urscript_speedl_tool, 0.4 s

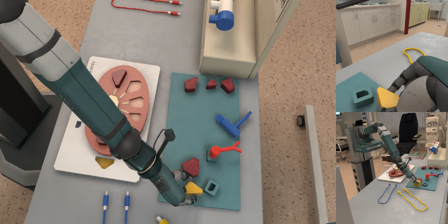R 104 765 151, 62 76 17, 26 0 -97, 16, tips 15 25 124, 15 68 125, 7 43 73. Camera 1664, 5 90 44, 100 -5 0

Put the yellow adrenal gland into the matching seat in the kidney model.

speedl(in_tool([-0.009, 0.002, -0.005, 0.19, -0.47, -0.29]), a=5)
rq_move(254)
set_thumb([0.002, 0.004, -0.001])
set_index([0.000, -0.004, -0.001])
set_middle([0.000, 0.000, -0.007])
